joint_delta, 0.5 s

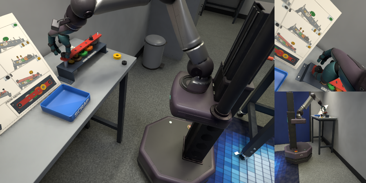R joints 17 39 68 77 -70 68 66, 639 192 944, 1 0 -100, 99 -17 1, 34, tips 16 22 125, 23 71 125, 6 71 125, -10 40 66, -21 39 60. Torso joints 492. Base. Camera 229 742 1357, 11 -72 -68, -96 -25 10

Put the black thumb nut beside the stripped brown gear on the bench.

R479486476505500531566499t498501500m500500500r500500500l500500500 B500500500
